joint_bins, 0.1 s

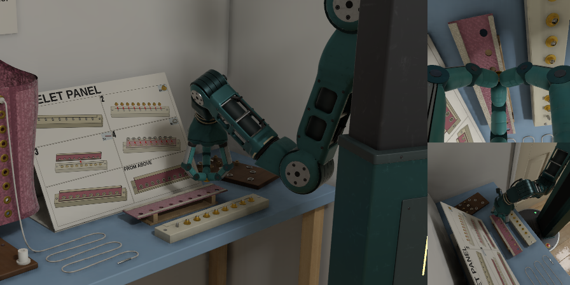R joints -37 8 119 -34 -100 -137, 395 164 816, 0 -1 -100, -94 34 -1, 3, tips 0 -10 136, 9 5 137, -9 5 137. Torso joints 617. Base. Camera -1028 729 1391, 88 -36 -30, -37 -93 3

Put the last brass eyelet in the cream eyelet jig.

117 125 132 130 129 126 0 128 128 128 128 128 128 128 128 128 128 128 128 128
